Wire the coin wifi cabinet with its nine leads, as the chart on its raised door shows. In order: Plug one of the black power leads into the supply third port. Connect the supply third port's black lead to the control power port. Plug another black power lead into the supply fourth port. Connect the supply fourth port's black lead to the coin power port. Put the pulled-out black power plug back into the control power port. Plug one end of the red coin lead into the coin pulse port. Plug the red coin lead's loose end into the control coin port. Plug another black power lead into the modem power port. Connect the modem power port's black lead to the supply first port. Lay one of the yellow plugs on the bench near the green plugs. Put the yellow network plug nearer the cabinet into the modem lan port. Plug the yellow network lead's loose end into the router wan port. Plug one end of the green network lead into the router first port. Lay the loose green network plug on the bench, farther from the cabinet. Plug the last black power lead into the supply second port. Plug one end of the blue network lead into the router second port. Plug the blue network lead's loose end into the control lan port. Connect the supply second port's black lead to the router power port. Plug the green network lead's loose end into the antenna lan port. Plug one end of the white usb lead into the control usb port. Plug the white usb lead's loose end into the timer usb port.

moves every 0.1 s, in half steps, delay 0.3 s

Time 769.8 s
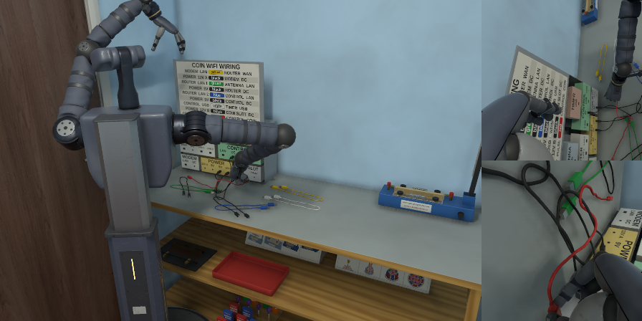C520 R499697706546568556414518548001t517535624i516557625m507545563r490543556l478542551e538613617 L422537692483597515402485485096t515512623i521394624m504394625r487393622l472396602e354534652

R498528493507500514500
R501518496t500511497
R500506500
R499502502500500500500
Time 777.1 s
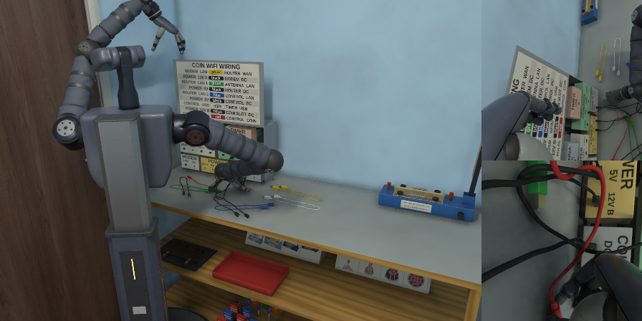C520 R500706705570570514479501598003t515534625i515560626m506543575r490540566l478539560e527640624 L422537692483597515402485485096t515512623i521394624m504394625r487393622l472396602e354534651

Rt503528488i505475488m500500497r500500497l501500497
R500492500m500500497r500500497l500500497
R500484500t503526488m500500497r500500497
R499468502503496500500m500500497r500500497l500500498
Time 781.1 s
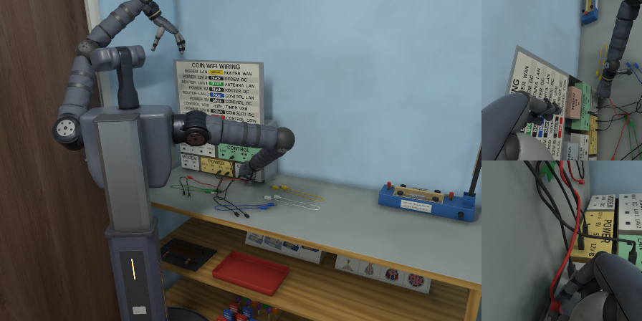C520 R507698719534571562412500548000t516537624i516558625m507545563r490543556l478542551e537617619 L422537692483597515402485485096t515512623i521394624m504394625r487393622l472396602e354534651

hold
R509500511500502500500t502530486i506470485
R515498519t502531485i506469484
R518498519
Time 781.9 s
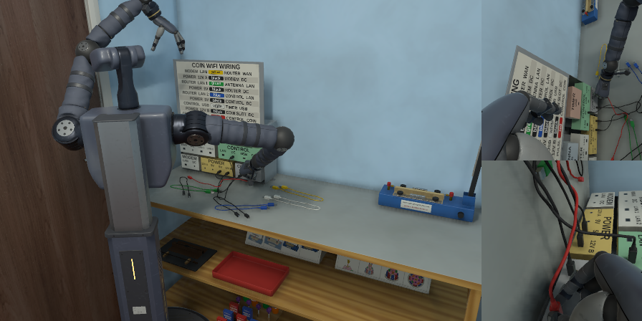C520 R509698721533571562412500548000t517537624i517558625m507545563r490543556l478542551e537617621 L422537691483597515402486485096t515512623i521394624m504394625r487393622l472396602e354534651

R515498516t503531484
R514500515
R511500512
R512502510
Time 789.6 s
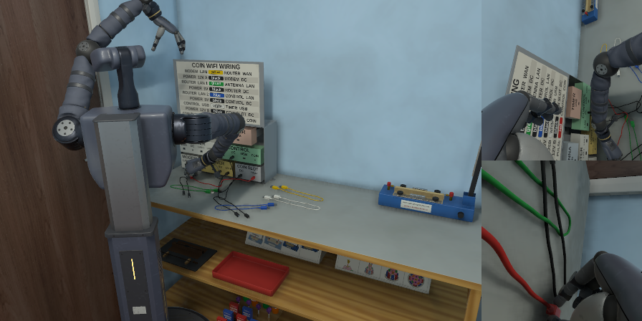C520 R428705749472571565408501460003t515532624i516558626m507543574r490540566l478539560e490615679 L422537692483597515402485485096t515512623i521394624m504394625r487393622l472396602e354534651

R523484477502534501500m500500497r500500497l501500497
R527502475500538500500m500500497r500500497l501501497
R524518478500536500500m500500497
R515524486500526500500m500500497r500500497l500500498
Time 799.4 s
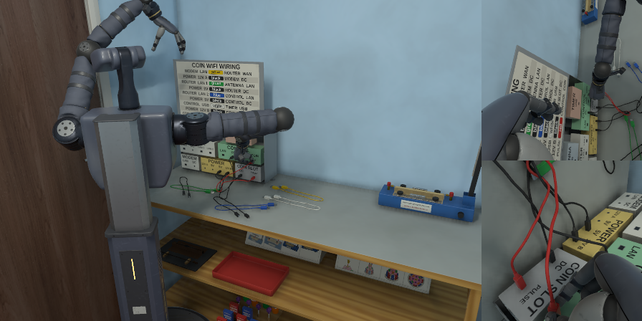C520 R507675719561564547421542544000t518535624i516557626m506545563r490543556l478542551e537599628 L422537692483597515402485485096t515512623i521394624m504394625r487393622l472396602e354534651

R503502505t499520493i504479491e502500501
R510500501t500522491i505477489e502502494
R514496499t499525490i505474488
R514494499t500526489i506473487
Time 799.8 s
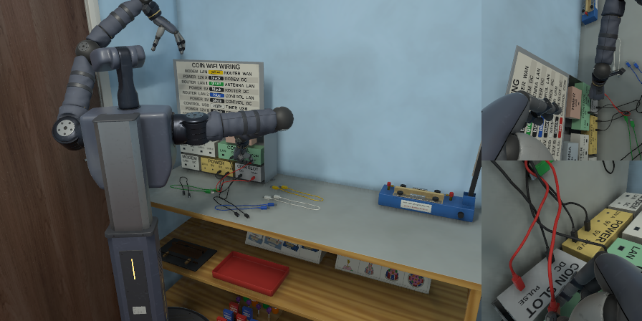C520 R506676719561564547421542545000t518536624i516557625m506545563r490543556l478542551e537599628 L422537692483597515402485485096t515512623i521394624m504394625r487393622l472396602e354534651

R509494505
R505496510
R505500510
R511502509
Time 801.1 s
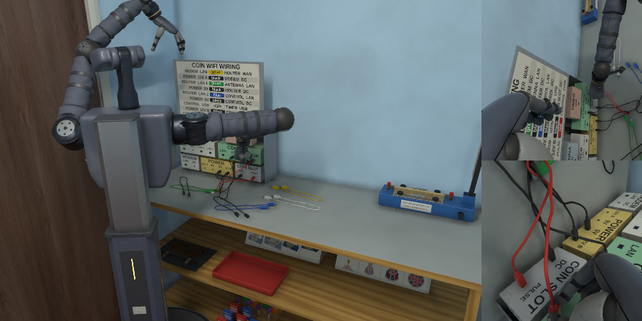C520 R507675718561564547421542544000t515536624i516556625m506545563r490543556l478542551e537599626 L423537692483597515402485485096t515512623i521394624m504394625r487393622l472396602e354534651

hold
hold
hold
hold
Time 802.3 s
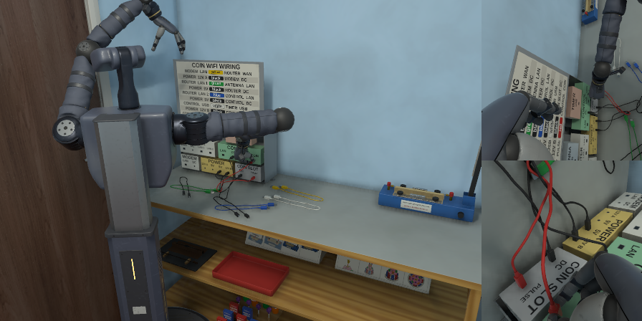C520 R507675718561564547421542544001t515535624i516557625m506545563r490543555l478542551e537599626 L422537692483597515402485485096t515512623i521394624m504394625r487393622l472396602e354534651

R491506508
R491502508
R497498503t500513496i502485495
R504496501
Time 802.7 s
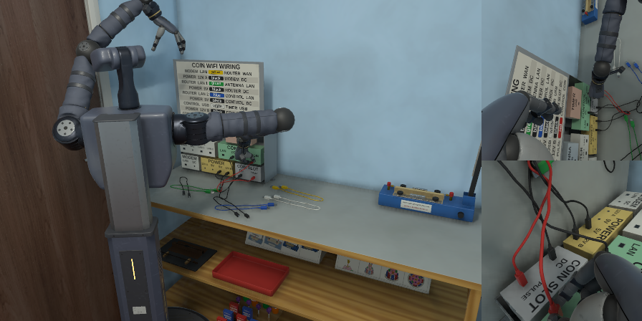C520 R508675719561564547421542545001t515535624i516557625m506545563r490543555l478542551e537600627 L423537692483597515402485485096t515512623i521394624m504394625r487393622l472396602e354534651

R507496501t499515495i503482493
R507500504t500518493i504479491
Rt500521492i504477489
Rt501523490i505475488
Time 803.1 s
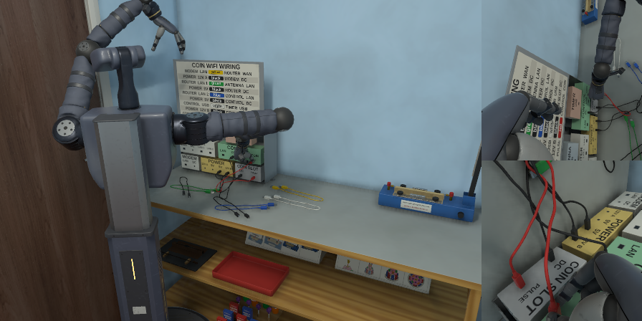C520 R507675719561564547421542545000t516536624i516557626m506545563r490543555l478542551e537599627 L422537692483597515402485485096t515512623i521394624m504394625r487393622l472396602e354534651

Rt501526489i505473486
hold
hold
R512498508t502529486i506470484
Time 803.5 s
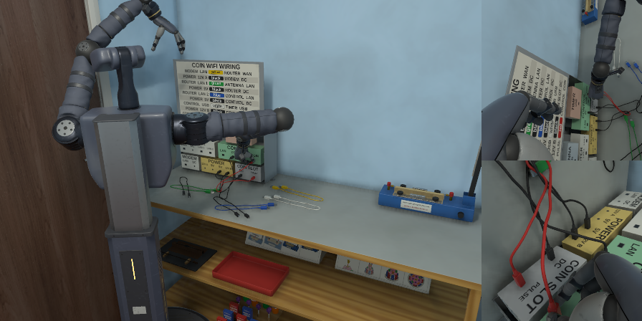C520 R508675719561564547421542545000t516536624i517557625m506545563r490543555l478542551e537599627 L422537692483597515402485485096t515512623i521394624m504394625r487393622l472396602e354534651

R518498513t502532484i506469482
R519498514i507468482
R519498514
R518498513i506467481
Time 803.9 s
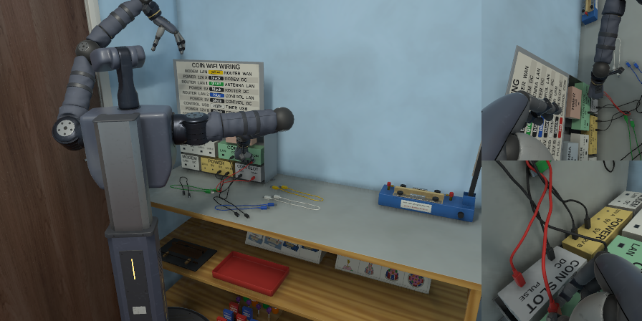C520 R509675720560564547421542544000t516536624i516556625m506545563r490543555l478542551e537599627 L422537692483597515402486485096t515512623i521394624m504394625r487393622l472396602e354534651

R518498513
R517498514
R514500515t503531485i506467482
R512500516
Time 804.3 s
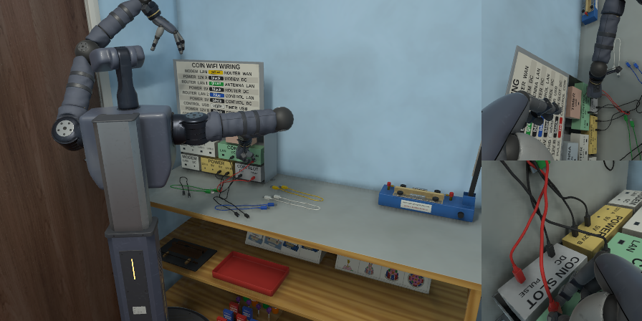C520 R509675720560565547420542544000t516537623i517557625m506545563r490543555l478542551e537599627 L422537691483597515402486485096t515512623i521394624m504394625r487393622l472396602e354534651

R512502516
R515504516
R516502512
hold
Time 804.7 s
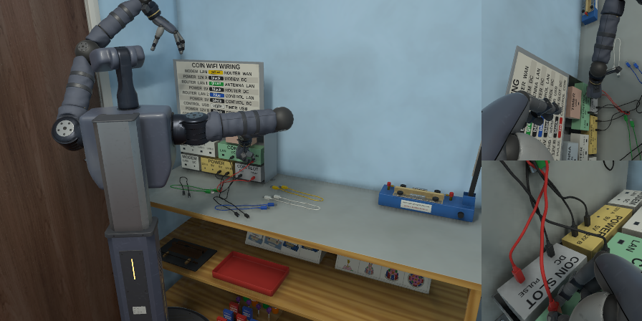C520 R509674721560565547421542544000t516537624i517557625m506545563r490543555l478542551e537599628 L422537691483597515402486485096t515512623i521394624m504394625r487393622l472396602e354534651

R515498507
R509500505
R503500500
R503500500
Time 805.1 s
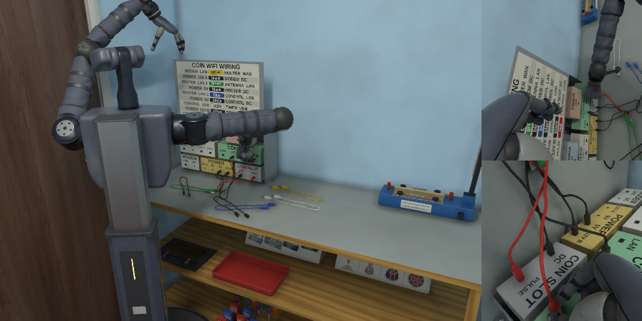C520 R509675721560565547420542544000t516537624i516557626m506545563r490543555l478542551e537599628 L422537691483597515402486485096t515512623i521394624m504394625r487393622l472396602e354534651

R502500501
hold
hold
Rt503524489i505474487
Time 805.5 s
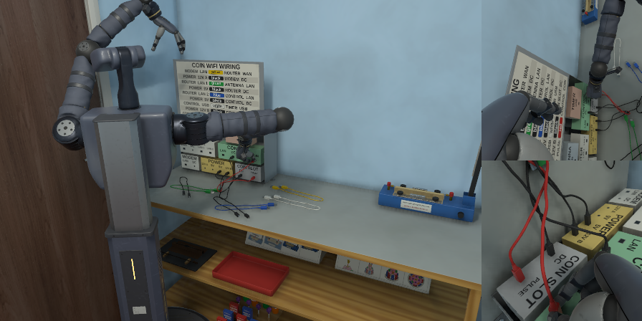C520 R509675721560564547421542544000t516537624i516557625m506545563r490543555l478542551e537599628 L422537692483597515402485485096t515512623i521394624m504394625r487393622l472396602e354534651

Rt501509497i502491497
Rt500499500i500501500
Rt500498500i500502500
Rt500497500i499503500
Rt500496500i499503500
Rt500493500i499507499m500499505r500498504l500498504
Rm500499504r500499503l500499503
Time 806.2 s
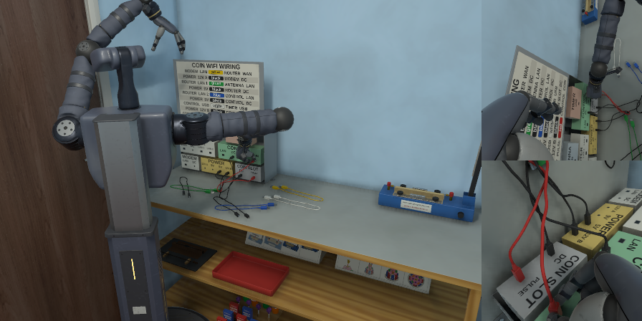C520 R509675721561564547421542544003t516535624i516560626m506545563r490543555l478542551e537599628 L422537692483597515402485485096t515512623i521394624m504394625r487393622l472396602e354534651

Ri499503500m500499508r500498507l501498506
Rr500499504l501500503
Ri500499500m500501504r500500502l500500503
R495496496t499500501m500500502r500500502l500500502
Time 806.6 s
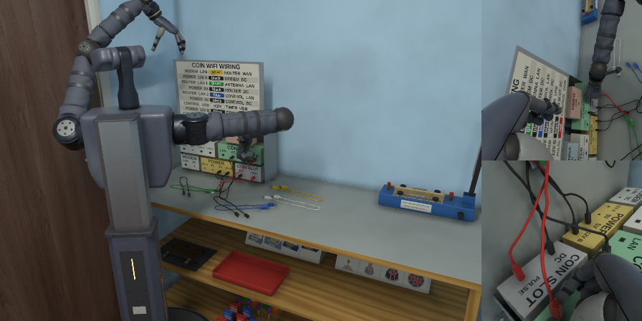C520 R510675721561564547421542545012t516528624i515566625m506544567r490542559l478540554e537599628 L422537692483597515402485485096t515512623i521394624m504394625r487393622l472396602e354534651

R489490491m500500502
R480480483501506498500m500500502r500500502
R472472478503516500500m500500502r500500502l501500501
R463472478504526498500
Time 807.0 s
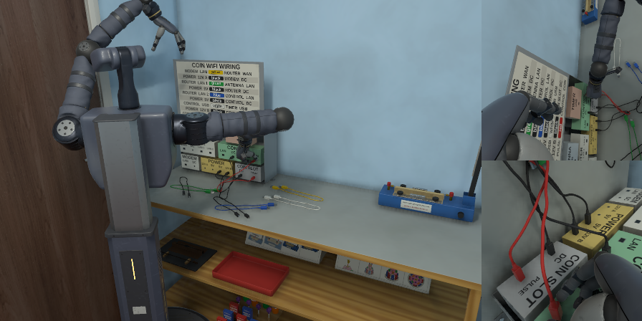C520 R509674721561564547421542544012t515527624i515566625m507543572r490541563l478540558e537599627 L423537692483597515402485485096t515512623i521394624m504394625r487393622l472396602e354534651

R458476482507534498500
R452482488510538498500r500499501
R450488494510538498500e471494570
R448494499508538499500
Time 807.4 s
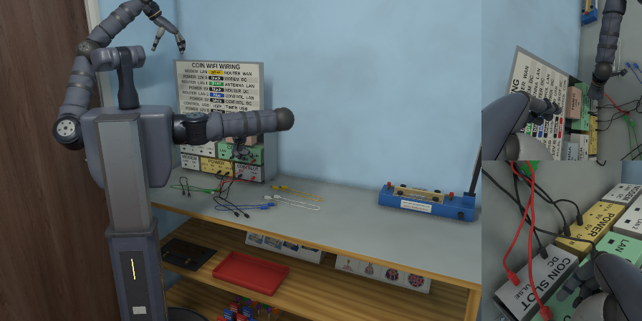C520 R502668715569562538430541559012t515528625i515566625m507543574r490541565l479540559e536599630 L423537692483597515402485485096t515512623i521394624m504394625r487393622l472396602e354534651

R446498504508540499500
R447506507508540497500
R448510511508538497500
R450510515508538499500
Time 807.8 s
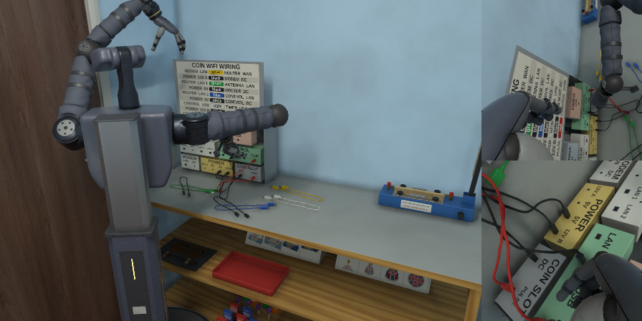C520 R493667714577560524447537577012t515528625i515566625m507543574r490540566l479540559e529599646 L423537692483597515402485485096t515512623i521394624m504394625r487393622l472396602e354534652

R450512515508538499500
R451514513510538498500
R451514511510538498500e429520560
R451514508508538497500
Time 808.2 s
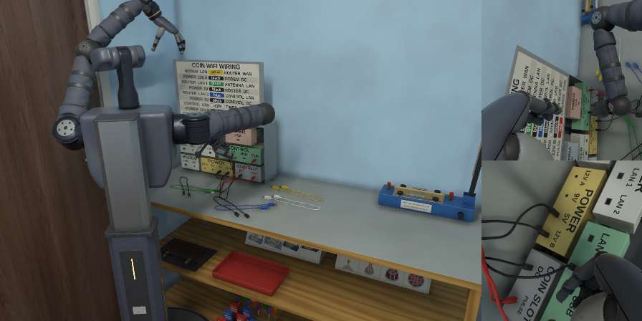C520 R482668716581558504472532591012t515528625i515566625m507543574r490540566l479540559e516603663 L422537692483597515402485485096t515512623i521394624m504394625r487393622l472396602e354534651

R452514506508538497500
R452514503508538499500e432522539
R452514498508538499500e427506538
R453512493510538498500e423494537
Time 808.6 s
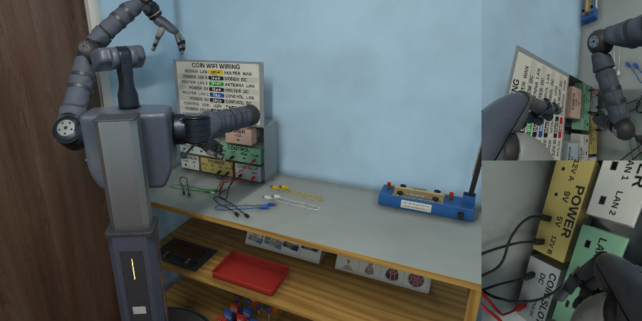C520 R472672717581557485500526597012t515528625i515566625m507543574r490540566l479540559e500608675 L422537692483597515402485485096t515512623i521394624m504394625r487393622l472396602e354534651

R454512492510538498500e424488532
R455512490508538499500e430488526
R455512488508538499500e432492520
R458510485508538499500e432494518
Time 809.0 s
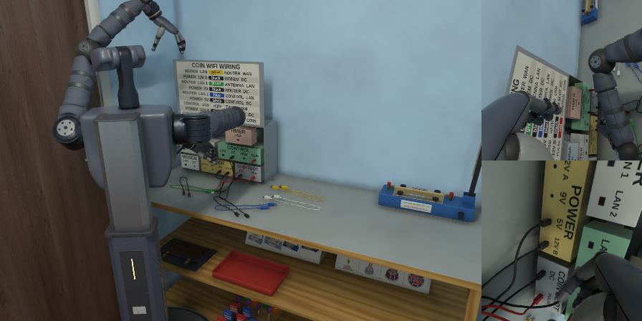C520 R461675716574558467528519594012t515528625i515566625m507543574r490540566l479540559e485608682 L423537692483597515402485485096t515512623i521394624m504394625r487393622l472396602e354534651

R458510482510538498500e439494513
R459510480510538498500e441494510
R460512479508538499500e447492507
R462512477508538499500e451502505
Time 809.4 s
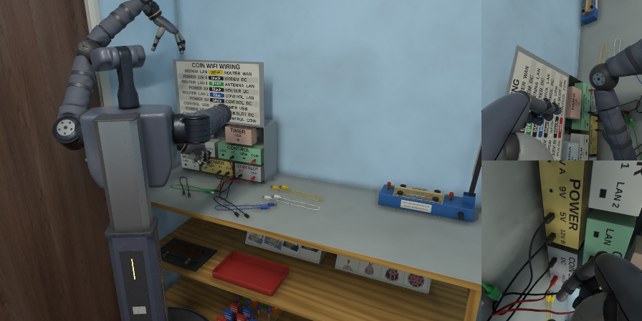C520 R452677713563560451553513584012t515528625i515566625m507543574r490540566l479540559e470606686 L422537692483597515402485485096t515512623i521394624m504394625r487393622l472396602e354534652

R462514477508538499500e459508501
R462514477508538499500e459512501
R464516477508538499500e466510500
R466520475508538499500e469514499
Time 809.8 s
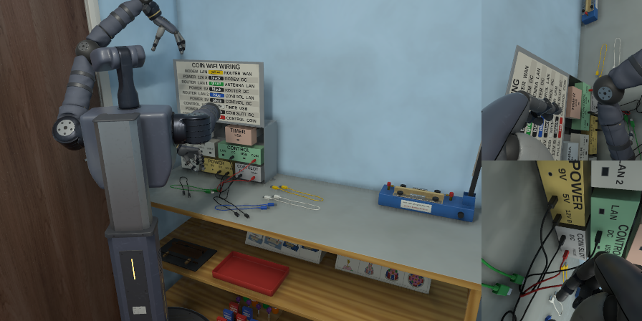C520 R442680707548563439575507566012t515528625i515566625m507543574r490540566l479540559e460606687 L422537692483597515402485485096t515512623i521394624m504394625r487393622l472396602e354534652

R467522477508538499500e476516497
R476526482507536498500
R486530485507532498500
R495526490506524500500
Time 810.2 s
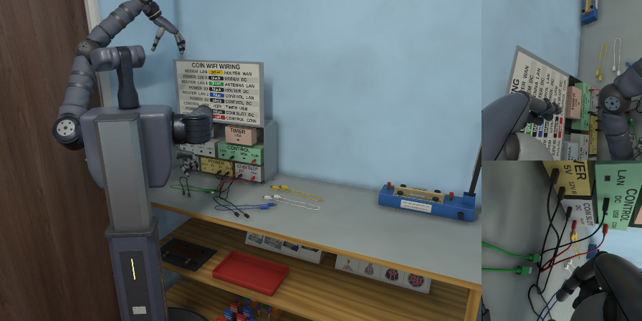C520 R434684702530567432590503543012t515528625i515566625m507543574r490540566l479540559e453609686 L422537692483597515402485485096t515512623i521394624m504394625r487393622l472396602e354534652

R500518494503514500500
R501508498
R501502498500502500500
hold
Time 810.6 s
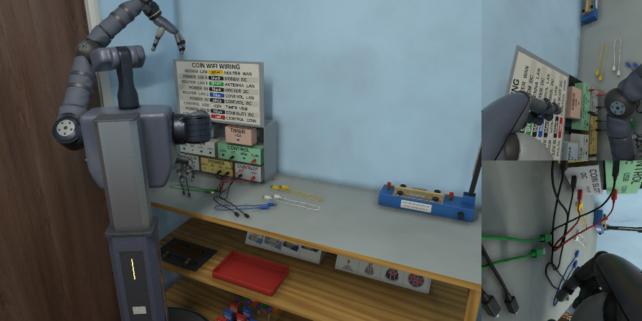C520 R431690699516570431597500523012t515528625i515566625m507543574r490540566l479540559e453614686 L422537692483597515402485485096t515512623i521394624m504394625r487393622l472396602e354534651

hold
R501506498502500501500
R500516497503502500500
R501534493504504501500
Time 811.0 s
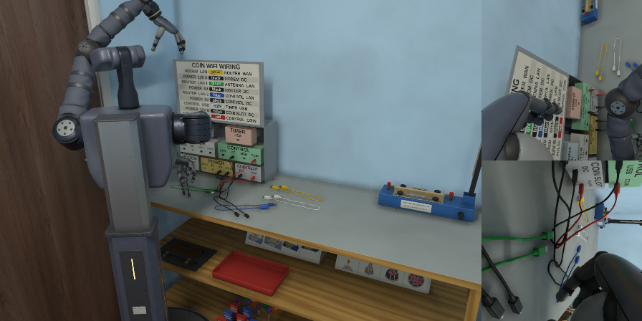C520 R431690699515570430598500521012t515528625i515566625m507543574r490540566l479540559e453614686 L422537692483597515402485485096t515512623i521394624m504394625r487393622l472396602e354534651

R502548491507504501500
R505552491507504501500
R502546491506504502500
R501536493504504501500
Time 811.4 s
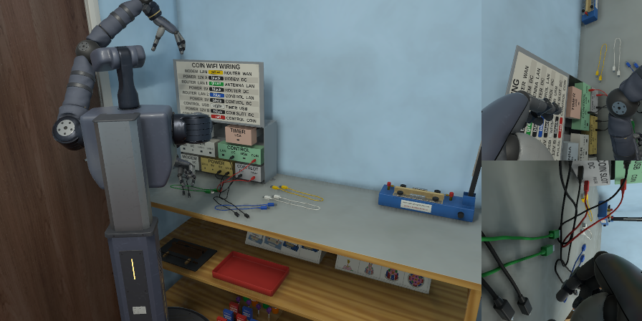C520 R431697698513573433598500519012t515528625i515566625m507543574r490540566l479540559e453618685 L422537692483597515402485485096t515512623i521394624m504394625r487393622l472396602e354534652

R501524496
R500514497503500500500
R500506500
hold
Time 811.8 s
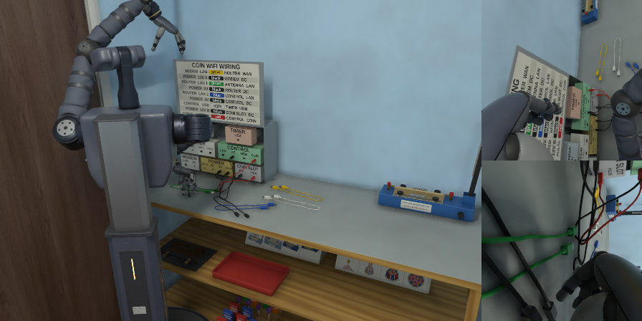C520 R431706696511575434599500517012t515528625i515566625m507543574r490540566l479540559e453623683 L422537692483597515402485485096t515512623i521394624m504394625r487393622l472396602e354534652

hold
hold
Rt501499499
Rt501506500i500496500
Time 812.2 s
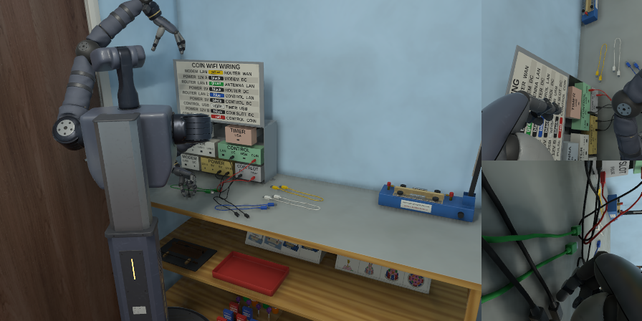C520 R431706697511575435599500517012t514528625i515566625m507543574r490540566l479540559e453624683 L422537692483597515402485485096t515512623i521394624m504394625r487393622l472396602e354534652

Rt501505500
Ri500496500
Rt500505500i500496500
Rt500505500i500496500
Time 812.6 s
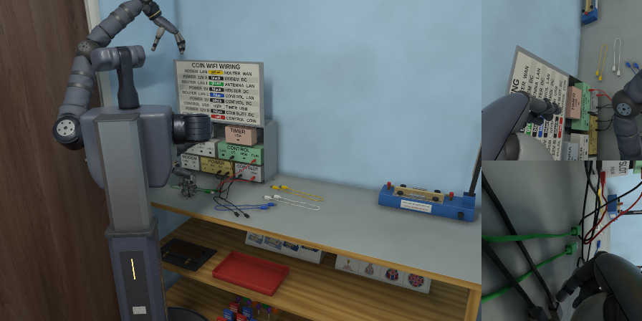C520 R431706697511575435599500517007t515531625i515563625m507543574r490540566l479540559e453624683 L422537692483597515402485485096t515512623i521394624m504394625r487393622l472396602e354534652

Rt500505500i500495500
Rt500505500i500495500
Rt501506498i501494498
R500498497t502516494i503484494m500500497r500501498l500500498
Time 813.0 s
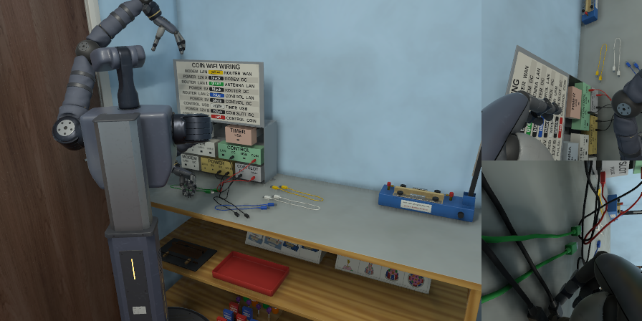C520 R431706697511575435599500517001t515535625i515560626m507543574r490540566l479540559e453623683 L422537692483597515402485485096t515512623i521394624m504394625r487393622l472396602e354534652

R500494497t503524489i505476489r500500497e500490503
R500478500t502516494i503485494m500500497r500500497l501500497e505478507
R499460502502498501500t501511496i502488496m500500497r500500497
R499448502503490505500m500500497r500500497l501501498
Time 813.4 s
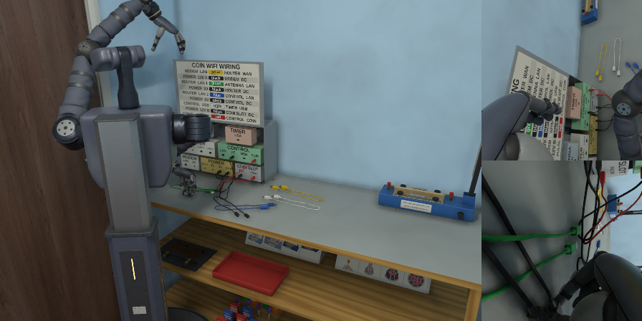C520 R432706696511575435599500517000t515537624i516558625m507543572r490540564l479540558e453623684 L422537692483597515402485485096t515512623i521394624m504394625r487393622l472396602e354534652

R499442502509478511500m500500497r500500497l500500498
R499442504512470513500m500500497r500500497l500500498
R498442506514466515500t501513495i502487495m500500497l500500498
R495444509514466515500t502516494i503484494m500500497r500501497l500501498
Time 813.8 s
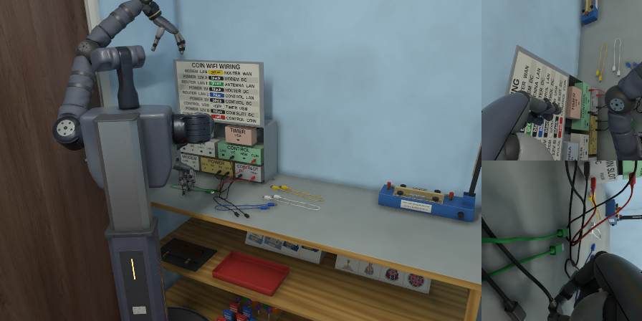C520 R431696697513578439597503525000t515537624i516559625m507544569r490540561l479540555e458614686 L422537692483597515402485485096t515512623i521394624m504394625r487393622l472396602e354534651

R495444512512466510500t502519493i503481492m500500497l500501498e523438501
R494446516511464509500t502517494i503484493l500501498
R494446519509462508500t502512496i502489496m500501498r500501499
R494450519510462506500l500501499
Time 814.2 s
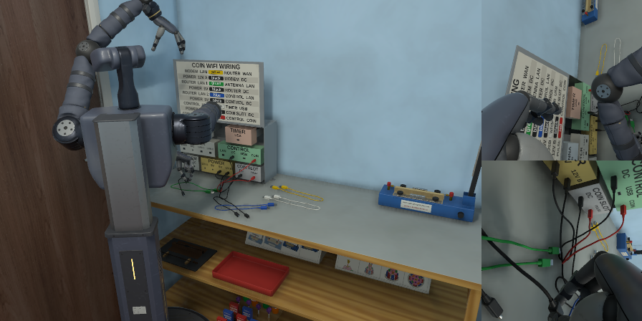C520 R431684699519585451587509549000t515537624i516558625m507544565r490541558l479541552e465601687 L423537692483597515402485485096t515512623i521394624m504394625r487393622l472396602e354534652

R493452523510464506500r499501499
R492456530509464505500i502488496r499501499
R491460535509462502500
R489466540509460502500e504462493
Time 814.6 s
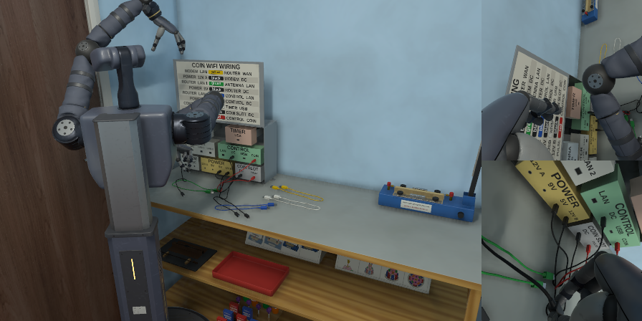C520 R430673704526590464569508572000t515537624i516559625m507545563r490542557l478542551e469590686 L422537692483597515402485485096t515512623i521394624m504394625r487393622l472396602e353533652

R488474545507462501500
R489480546508462499500
R489486549508462499500r500501500
R488490550507462498500t501513496i502487495
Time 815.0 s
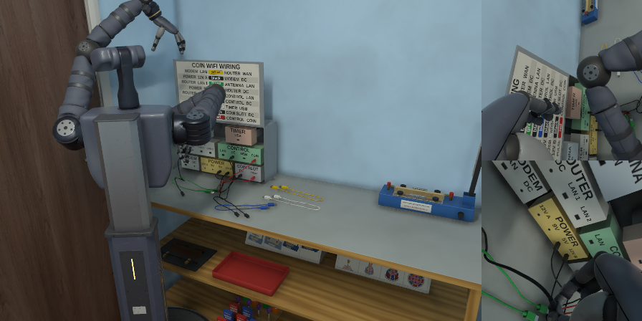C520 R428666713533592478546505589000t515537624i516559625m507545563r490542556l478542551e470583684 L422537692483597515402486485096t515512623i521394624m504394625r487393622l472396602e354534651

R488496550505462497500t502516495i503484494
R488502550507460495500t502519493i503481492
R488506550508460494500t503521491i504479491e500498500
R488510548508462494500t503523490i504476489e500498500
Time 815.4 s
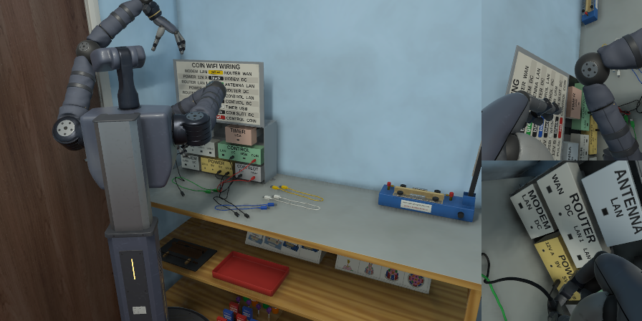C520 R425664725539592493519500598000t515537624i516559625m507545563r490543556l478542551e471581684 L423537692483597515402485485096t515512623i521394624m504394625r487393622l472396602e354534651

R488516548507462495500t504525489i501474487e502506501
R489524546505462494500t508523490i494475487
R490530542507462492500t513523490i502475488e509534505
R491536537508462491500t514525489e515544505
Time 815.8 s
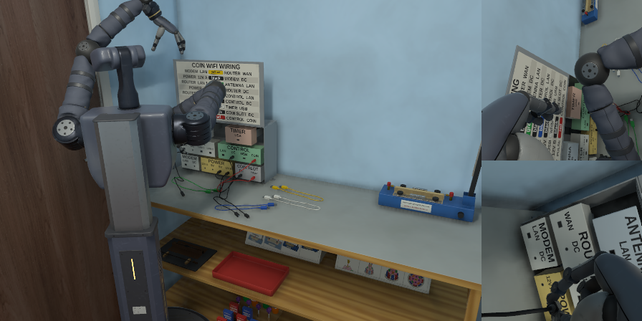C520 R423666736543590509490495599000t509540623i519557625m507545563r490543556l478542551e471582684 L422537692483597515402485485096t515512623i521394624m504394625r487393622l472396602e354534652

R494542532506462490500e512546505
R495546527506462490500e520550501
R496550523508464491500e521554500
R497552521506464490500t503527488i505476489e521556500
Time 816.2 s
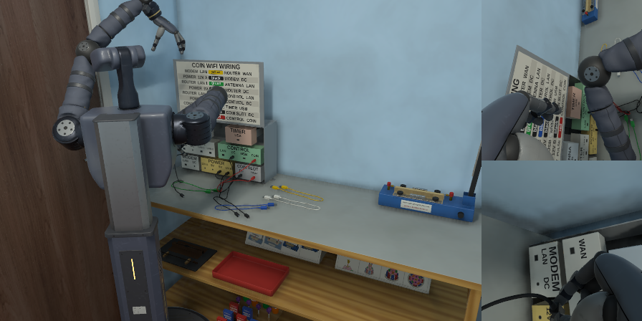C520 R421674746545585527459493591000t517537624i516558625m507545563r490543556l478542551e473589685 L422537692483597515402485485096t515512623i521394624m504394625r487393622l472396602e354534651

R500552521508462488500e515552498
R502550523508464488500e514550496
R506550524506464487500e517548493
R510546528507464485500
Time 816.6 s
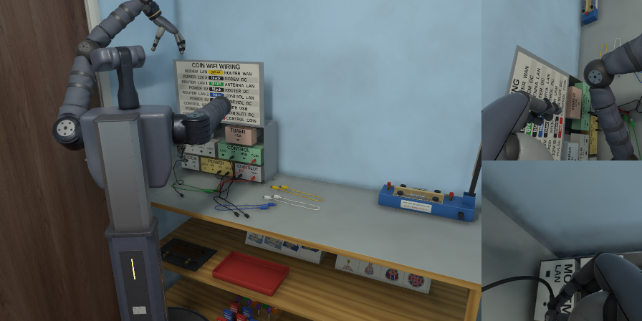C520 R420683751543580541438493578000t519537624i516558625m507545563r490543556l478542551e476600685 L422537692483597515402485485096t515512623i521394624m504394625r487393622l472396602e354534651

R515544532507464485500t501526488i505475488
R516538530505468488500
R516528530504476493500
R514520523504486495500
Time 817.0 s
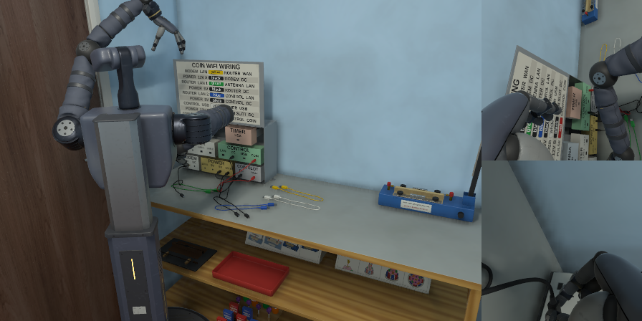C520 R422693757539573556419498559000t518537624i516558625m507545563r490543556l478542551e478609684 L422537692483597515402485485096t515512623i521394624m504394625r487393622l472396602e354534651

R511512515
R505506507t500523490i504478490
Rt499515494i503485494m500501499r500501499
Rt498511496i501489496
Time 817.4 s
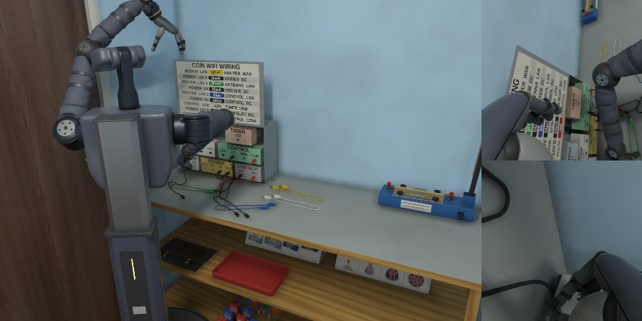C520 R425698762535570562413500549000t518537624i516558625m507545563r490543556l478542551e479613683 L422537692483597515402485485096t515512623i521394624m504394625r487393622l472396602e354534651

Rt500511496
hold
Rt503512497
R503500505
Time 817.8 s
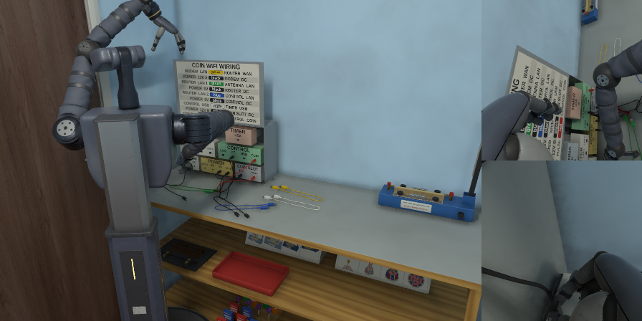C520 R425698763535570562413500549000t515537624i516558625m507546562r490544556l478542551e479613683 L422537692483597515402485485096t515512623i521394624m504394625r487393622l472396602e354534651

R508500515
R510500516
R506500511
R500500506
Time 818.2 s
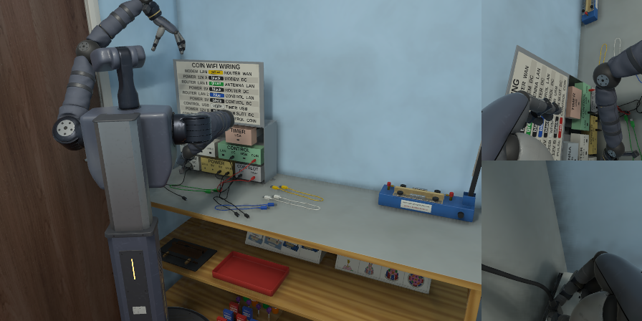C520 R426698764535570562413500549001t516537625i516558625m507546562r490544555l478542551e478613683 L422537692483597515402485485096t515512623i521394624m504394625r487393622l472396602e354534651

R496498505
R497500503t500512496
R503502500
R507502498
